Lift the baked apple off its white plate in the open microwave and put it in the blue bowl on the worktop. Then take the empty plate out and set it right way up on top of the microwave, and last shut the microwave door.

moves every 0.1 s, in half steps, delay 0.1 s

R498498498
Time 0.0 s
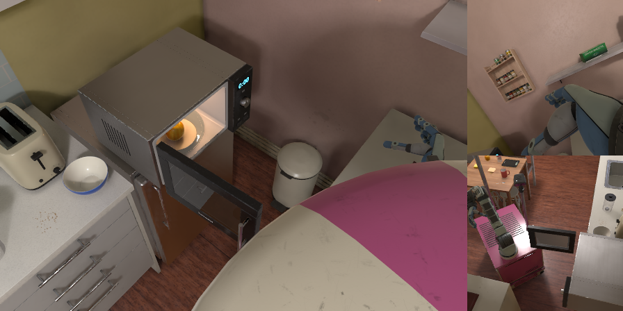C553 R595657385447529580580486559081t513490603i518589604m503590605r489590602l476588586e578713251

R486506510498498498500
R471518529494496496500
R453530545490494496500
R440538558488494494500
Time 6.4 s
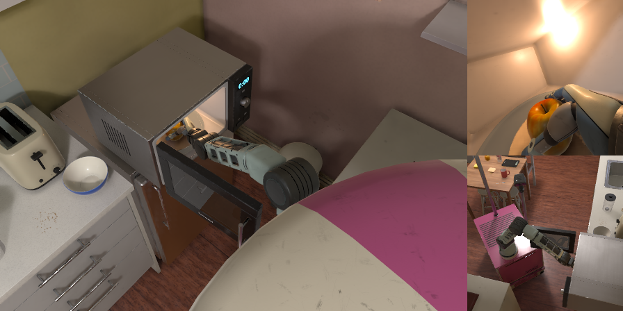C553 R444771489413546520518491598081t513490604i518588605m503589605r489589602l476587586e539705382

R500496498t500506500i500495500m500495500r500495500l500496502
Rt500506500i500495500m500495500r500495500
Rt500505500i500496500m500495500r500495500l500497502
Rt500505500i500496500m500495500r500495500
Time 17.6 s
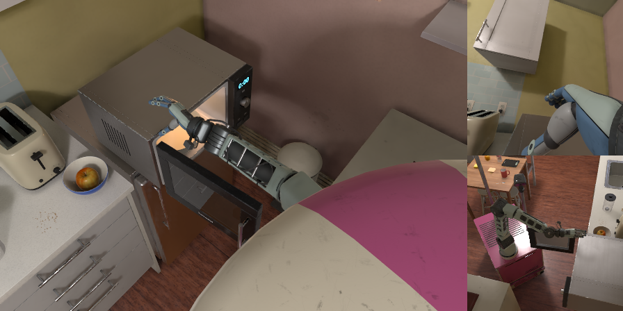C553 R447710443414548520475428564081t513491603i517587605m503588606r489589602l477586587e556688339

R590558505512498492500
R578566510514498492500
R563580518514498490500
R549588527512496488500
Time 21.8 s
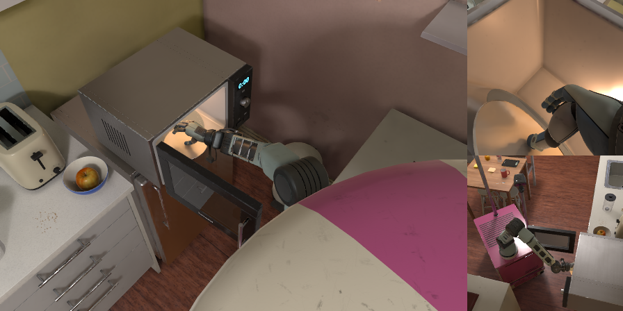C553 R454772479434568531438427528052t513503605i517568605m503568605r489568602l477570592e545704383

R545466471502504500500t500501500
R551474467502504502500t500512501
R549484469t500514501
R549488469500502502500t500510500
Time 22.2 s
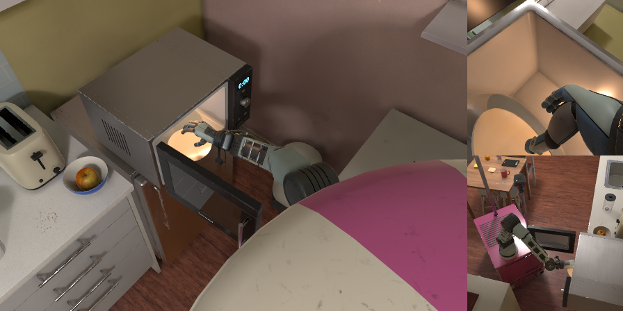C553 R464766473434567534440426530052t513503605i517568605m503568605r489568602l477570592e550699374

R545494471t500505500
R537494475
R522496485
R506496494
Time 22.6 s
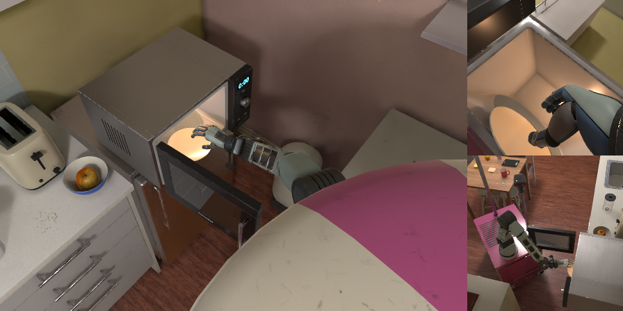C553 R472765468434567534440426530045t513510605i517568605m503568605r489568602l477570592e554695368

hold
hold
R516500490502500504500
R529504481504500508500
R537508479506498510500
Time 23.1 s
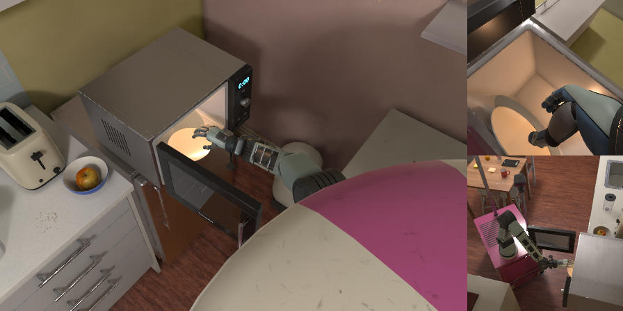C553 R474765467433566535441425530045t513510605i517568605m503568605r489568602l477570592e554695367

R535514481506496510500
R531522481508496512500
R526532483508496516500
R516538492509494518500
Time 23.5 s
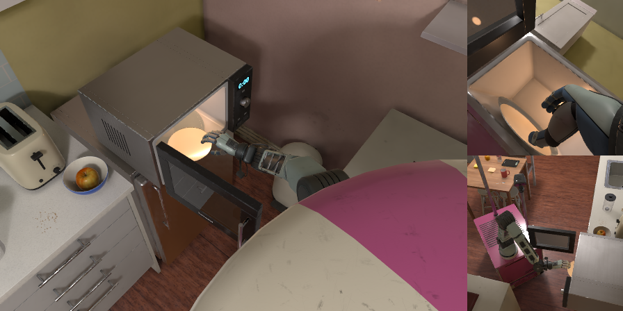C553 R481769463428559537447419524045t513510605i517568605m503568605r489568602l477570592e556695368

R504540498511494518500
R490536506510494516500
R478528515508496516500
R471516519506496514500
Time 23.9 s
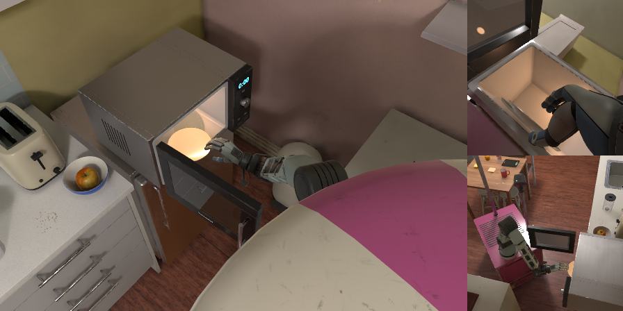C553 R482777463419546537457411516045t513510605i517568605m503568605r489568602l477570592e556701379

R470506517506498510500
R472502513504498508500
R478500511502498506500
R488498506
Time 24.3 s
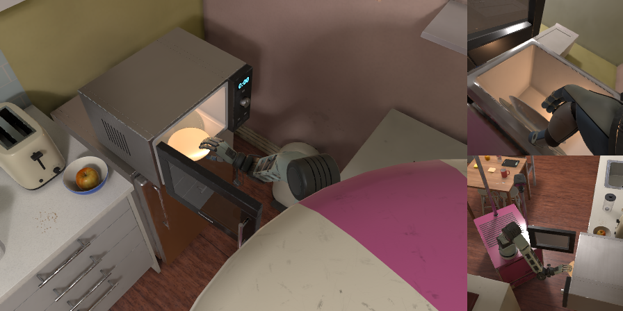C553 R476779467415538537464407512045t513510605i517568605m503568605r489568602l477570592e553706388

hold
Re492500498
hold
hold
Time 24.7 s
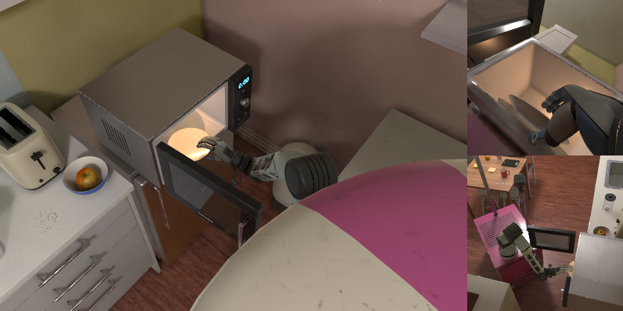C553 R474779468415537537465407511045t513510605i517568605m503568605r489568602l477570592e552707389

Rt500504500i500496500m500496500r500496500l500496500
Ri500495500m500495500r500495500l500495500
Rt500504500i500495500m500495500r500495500l500495500
Rt500504500i500495500m500495500r500495500l500495500
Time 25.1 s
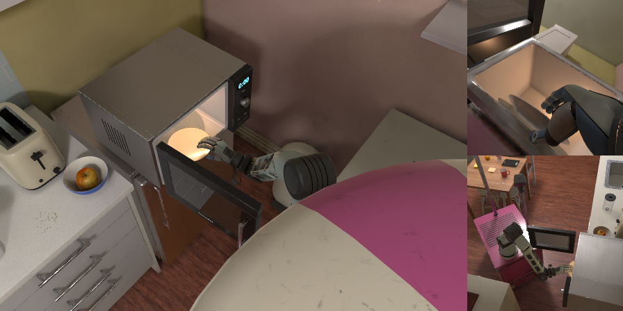C553 R474779468415537537465407511039t513513605i517565605m503565605r489565602l477566592e552707389

Rt500505500i500495500m500495500r500495500l500495500
Ri500495500m500495500r500495500l500495500
Rt499505500i500495500m500495500r500495500l500495500
Rt499505500i500495500m500495500r500495500l500495500
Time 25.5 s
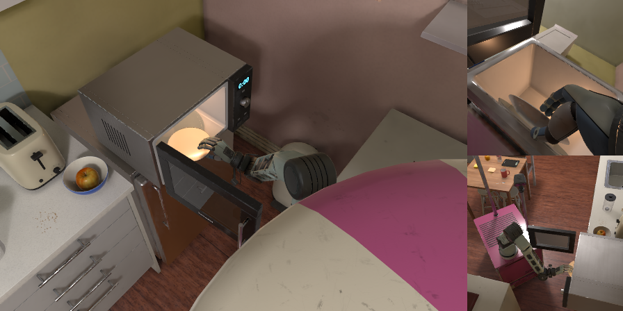C553 R474779468415537537465407511028t513518605i517559605m503559605r489559602l477560592e552707389

Rt500506500i500495500m500495500r500495500l500495500
Rt500506500i500495500m500495500r500495500l500495500
Rt500505500i500495500m500495500r500494500l500495500
Rt500506500i500495500m500494500r500494500l500495500
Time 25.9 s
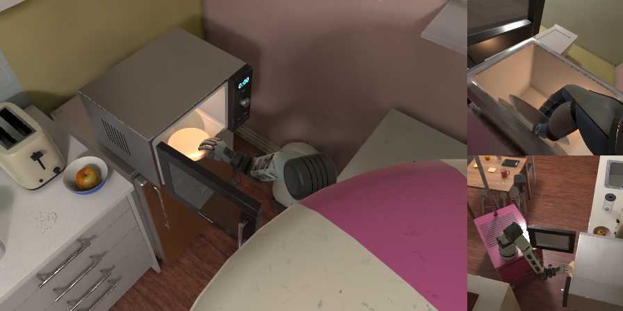C553 R474779468415537537465407511016t513524605i517553605m503552605r489553602l476554592e552707389

Rt500506500i500494500m500494500r500494500l501495500
Rt500501500i500494500m500494500r500494500l501495500
Rt500500499i500494500m500495500r500495500l500495500
Rt500509498i500497499m500499499r500495500l500494500
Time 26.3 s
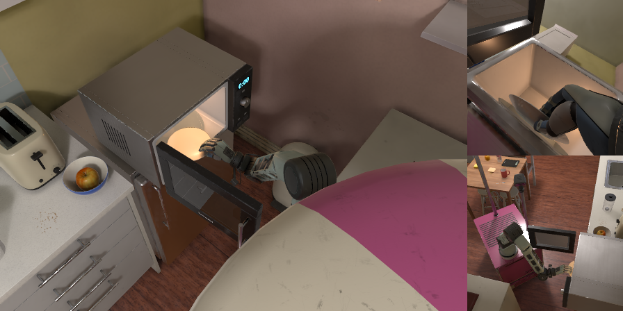C553 R474779468415537537465407511005t513528605i517546606m503545606r489545603l477548592e552707389

Rt502524491i500491495m500497497l500496500
Rt505536481i499485491m501493495
Rt507541471i498479486m501490493r502493496l501497499
Rt506539473
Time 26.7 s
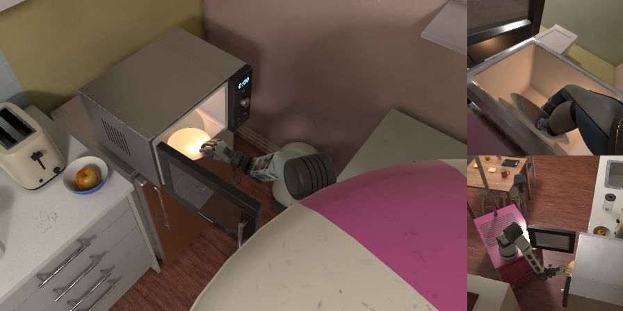C553 R474779468415537537465407511000t513533604i518544605m503543604r489543603l476543592e552707389

R500496498t505537474i498477486m500489493r502490495
R504488496502500500500t505536475m500489494r502492496
R508478492
R514468490504498500500
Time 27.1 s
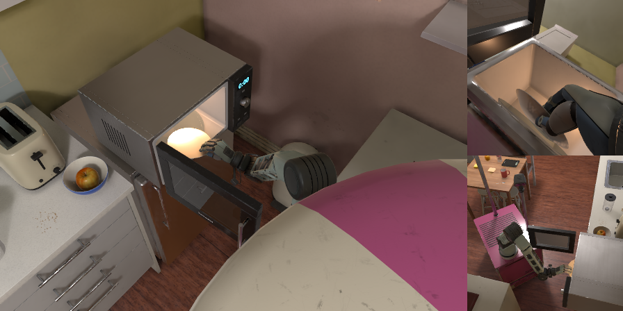C553 R474779468415537537465407511000t514535603i517544604m505543604r489540602l477540591e552707388

R518462487506498502500t503536475i498476485r500496497
R520462485506498502500
R516466486506498502500i498474484m501491495r500498499
R510478492
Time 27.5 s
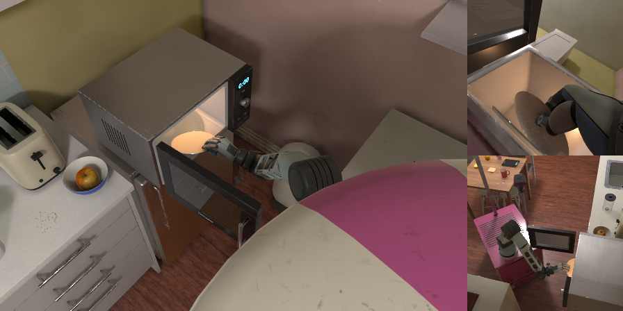C553 R478772465414535537465407507000t516535603i517546605m503542604r490538600l477540591e554703383

R504490496
R500496498t501535477i498472483m502490494r501496498
hold
hold
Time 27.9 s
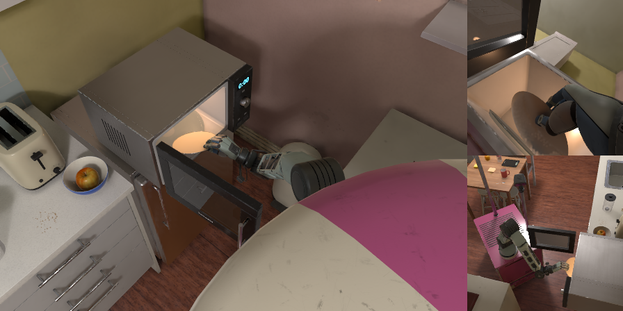C553 R479769464414534537465406506000t516536603i517546605m502542604r490539601l477540591e555702381

hold
R514476488506498500500
R529452475512496500500r500498499
R541434467516494500500
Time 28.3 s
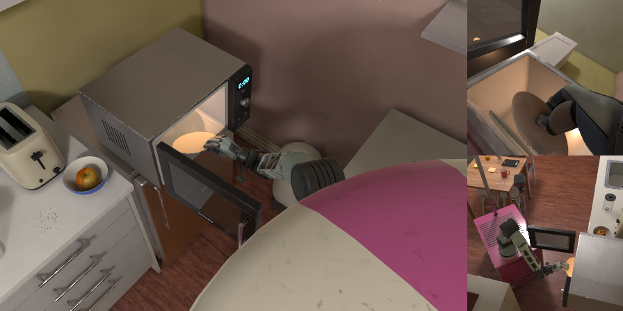C553 R480768464414534538465406504000t516535603i517546605m503542604r490538601l477540591e555701380

R547428463516492500500
R549424461516492502500t500534477r500497498
R549422459516492502500
R547422459514492500500
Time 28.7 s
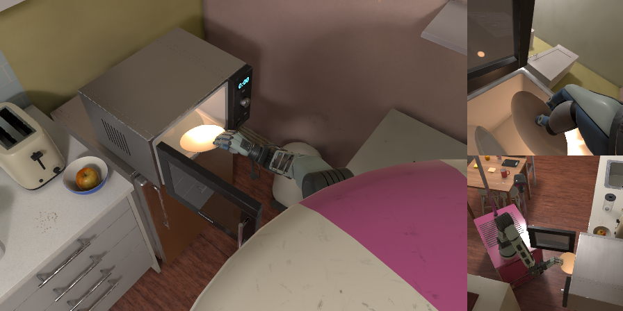C553 R490753456412530537464407492000t516536603i517546605m503542604r490539601l477540591e560695367

R547422461514492500500
R545418461514492502500
R541416461512492502500
R531412467510490502500t499534477
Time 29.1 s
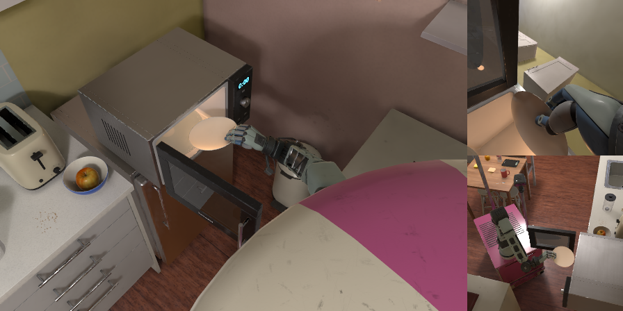C553 R500737448410527535465409480000t515536603i517546605m503542604r489539601l477540591e564690353

R519410477510488504500
R498406494508488504500
R474414511506488504500
R451428529506488506500
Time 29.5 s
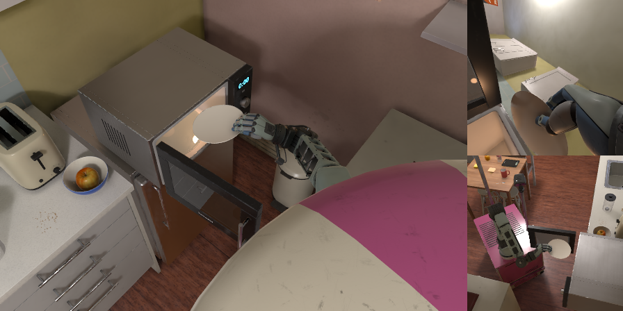C553 R504718443407524529468410471000t515536603i517546605m503542604r489539601l477540591e564688345

R435452544504488506500t498534478i498471482m501489493
R425476552500488506500
R421492552500490508500
R427510550500490508500
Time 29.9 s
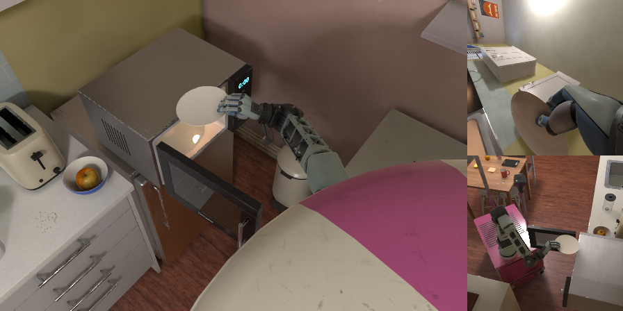C553 R491707452404521521473410466000t515535603i517546605m503542604r489539601l477540591e562691356

R433522548500490508500
R447532540498492508500
R459538529498492508500
R473538521500494508500
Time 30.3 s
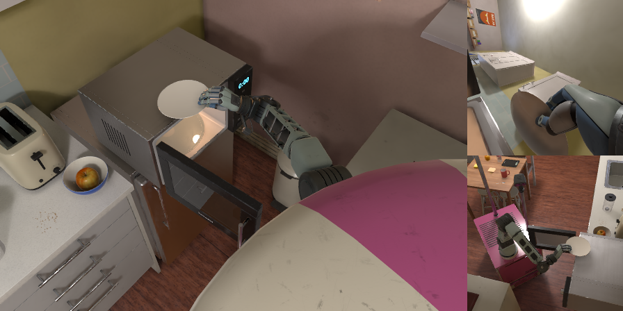C553 R476711462402516513480408466000t515535603i517546605m503542604r489539601l477540591e558697373

R480536515500496506500
R488526508500496504500t497534478
R492518504
R496510500500498502500
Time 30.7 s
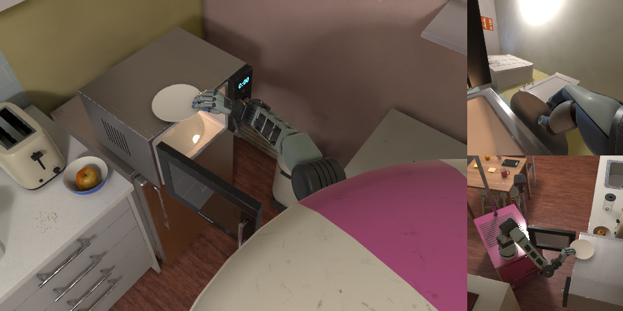C553 R472719466401512509485407465000t514535603i517546605m503542604r489539601l477540591e555702382

hold
hold
hold
R500498498500500500500t497519491i499484492m501494496r501498499
Rt501500500i500499500m500499500r500499500
